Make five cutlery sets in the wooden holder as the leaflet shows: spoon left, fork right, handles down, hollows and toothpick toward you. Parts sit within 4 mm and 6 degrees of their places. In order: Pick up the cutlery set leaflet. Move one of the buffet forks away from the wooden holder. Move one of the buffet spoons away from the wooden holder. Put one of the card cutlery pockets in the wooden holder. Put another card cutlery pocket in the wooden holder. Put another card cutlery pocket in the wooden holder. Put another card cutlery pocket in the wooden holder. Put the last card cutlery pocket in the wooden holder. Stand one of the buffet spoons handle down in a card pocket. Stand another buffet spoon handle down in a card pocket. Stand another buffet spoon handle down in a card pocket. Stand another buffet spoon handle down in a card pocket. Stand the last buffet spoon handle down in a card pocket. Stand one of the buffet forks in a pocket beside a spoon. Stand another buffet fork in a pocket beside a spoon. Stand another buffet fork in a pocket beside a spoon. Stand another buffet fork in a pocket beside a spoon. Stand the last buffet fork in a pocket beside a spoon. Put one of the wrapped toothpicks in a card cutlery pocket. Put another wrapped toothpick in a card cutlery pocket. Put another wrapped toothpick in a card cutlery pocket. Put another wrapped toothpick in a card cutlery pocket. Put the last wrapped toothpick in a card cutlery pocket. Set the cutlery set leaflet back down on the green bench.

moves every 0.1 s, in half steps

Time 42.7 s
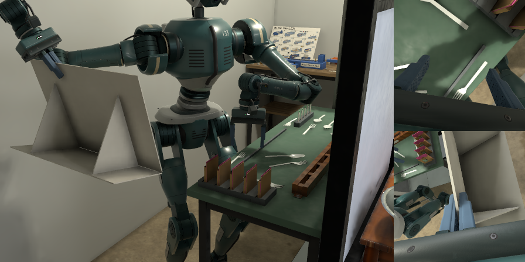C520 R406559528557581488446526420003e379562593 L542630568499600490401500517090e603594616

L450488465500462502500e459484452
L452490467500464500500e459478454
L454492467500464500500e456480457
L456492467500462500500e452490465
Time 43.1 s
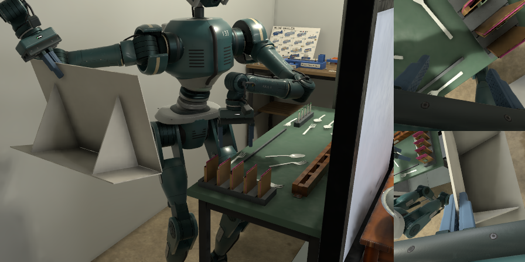C520 R406559528557581488446526420003e379562593 L532628561501600490401500489090e593589605

L456494469500462500500e456484465
L458494472498462500500e458480468
L461496474498462500500e457488474
L463494474500462502500
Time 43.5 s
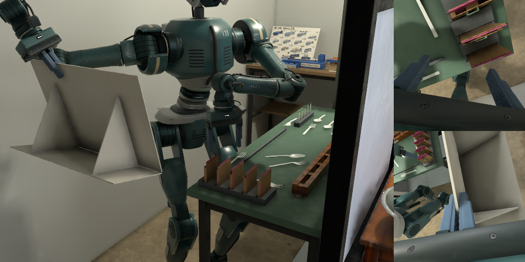C520 R406559528557581488446526420003e379562593 L523627555504599490408500461090e583586598

L467496476500462502500
L469500480500464500500e463490484
L473502482500464500500e469480482
L477502483498462500500e471486486
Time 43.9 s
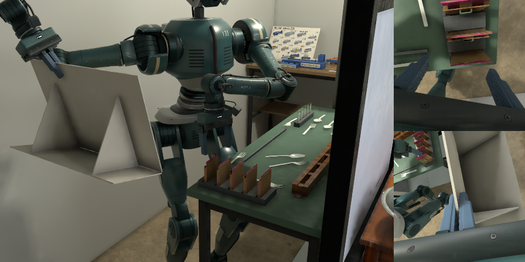C520 R406559528557581488446526420003e379562593 L516626550506600492423500436090e575584595

L481504487500462500500e473494490
L484504491500466500500e480492493
L490506493500474500500e488490493
L494508496500482500500e494492496
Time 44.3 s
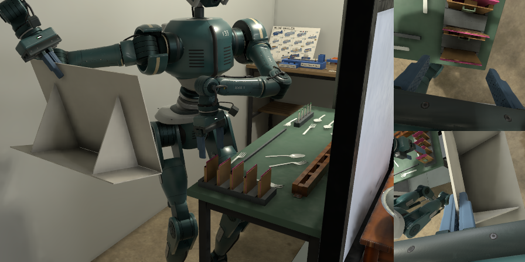C520 R406559528557581488446526420003e379562593 L512627548508600494441500419090e570582593

L498506498500490500500e498496498
L500500500
hold
hold
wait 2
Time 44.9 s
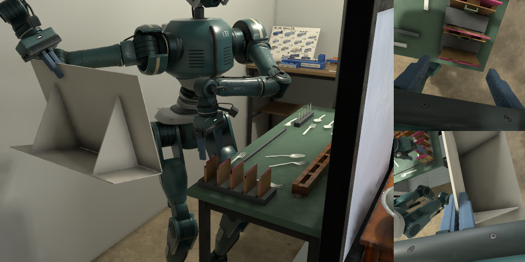C520 R406559528557581488446526420003e379562593 L512628547508600494445500417090e569582592

L500514498500500500491
L502530498
L500534498
L500530500500498502500
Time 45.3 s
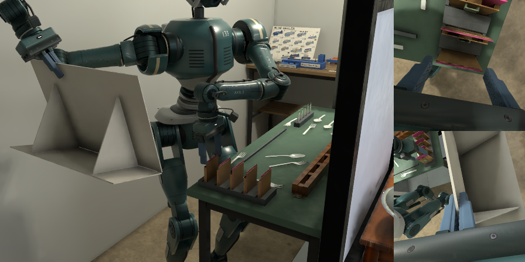C520 R406559528557581488446526420003e379562593 L512633547508600494445500417081e569584593

L500526500
L502524500500500500500
L500516500
hold
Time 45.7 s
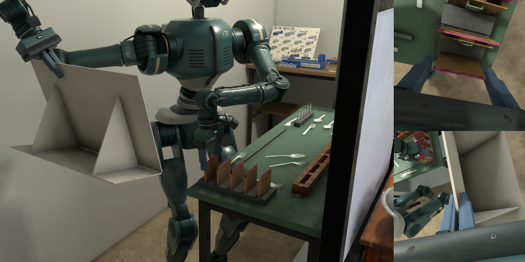C520 R406559528557581488446526420003e379562593 L512638547507600495445500416081e569586594

hold
L500498500500500500487
hold
hold
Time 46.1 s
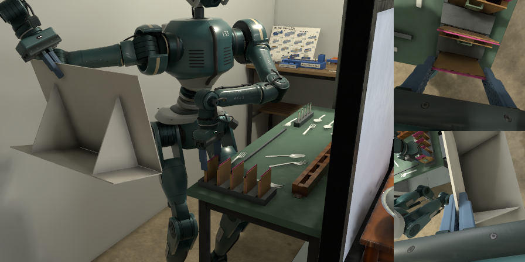C520 R406559528557581488446526420003e379562593 L512638547507600495445500416072e568586594

hold
hold
L500500500500500500495
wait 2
L502474502
L504446504
